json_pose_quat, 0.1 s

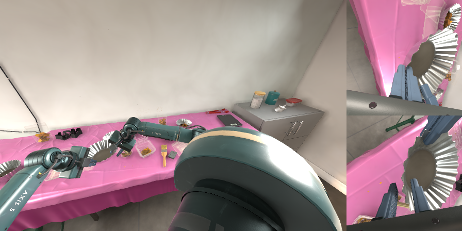R 551 -286 178, 51 27 -82, 71 39 58, 24. L 579 -190 183, 26 -52 -81, 35 -73 59, 2. Camera 76 -78 635, 45 -74 -49, -85 -52 0
{"right": {"position": [0.551, -0.286, 0.178], "rotation": [0.159, 0.486, 0.820, 0.259], "gripper": 0.024}, "left": {"position": [0.579, -0.190, 0.183], "rotation": [0.300, 0.927, 0.213, 0.072], "gripper": 0.002}}

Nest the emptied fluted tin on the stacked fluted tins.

{"right": {"gripper": 0.000}, "left": {"gripper": 0.000}}
